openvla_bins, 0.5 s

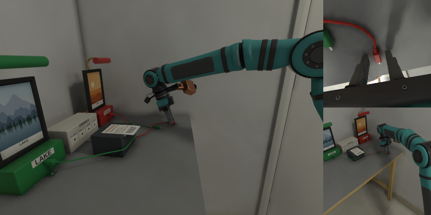R 48 64 799, 36 91 21, 16 -28 95, 32. Camera 308, -2 -96 -28

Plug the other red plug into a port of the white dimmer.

128 129 128 128 128 128 63
